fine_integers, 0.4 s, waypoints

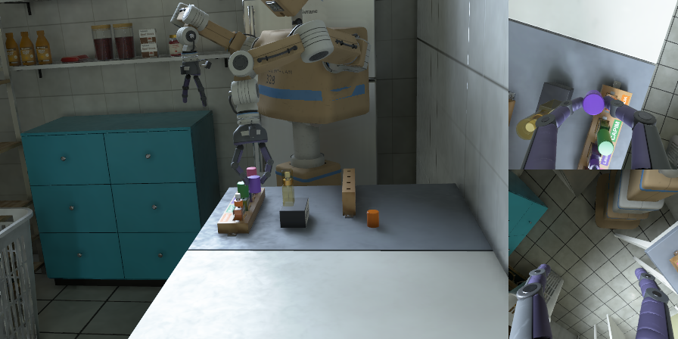R 308 -269 271, 0 0 -100, 0 100 0, 126, tips 0 -74 146, 0 74 147. L 502 375 144, 12 24 -96, 90 -43 1, 25, tips 0 22 146, 0 -20 146. Base. Camera 1321 1584 581, -54 -80 -27, -81 58 -7
30805,-26874,27100,-34,-31378,-37,12610,0,-7442,14610,0,7367,14672,50169,37468,14372,-25270,-15905,-3522,2490,0,2150,14551,0,-2000,14626,0,0,0

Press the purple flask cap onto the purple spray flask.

30812,-26929,27092,-36,-31393,-41,12610,0,-7436,14613,0,7360,14675,45628,28481,16486,-25240,-15929,-3350,993,0,699,14042,0,194,13793,0,14,0
